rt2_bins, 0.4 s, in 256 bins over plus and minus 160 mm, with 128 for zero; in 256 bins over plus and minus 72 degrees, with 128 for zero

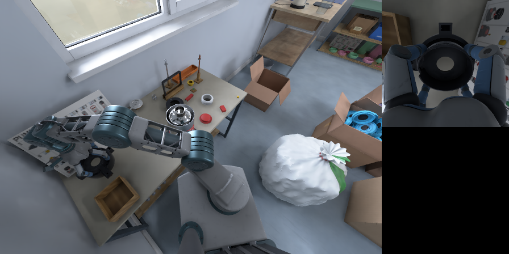R 297 604 134, 1 1 -100, 100 4 1, 115, tips 0 -67 157, 66 0 158, 0 67 158, -67 0 158. Base. Camera 8 155 784, 53 -8 -84, -14 -99 0

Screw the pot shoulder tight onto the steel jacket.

0 144 75 175 128 129 182 97 128 128 128 128 128 128 128 128 128 128 128 128 128 128 128
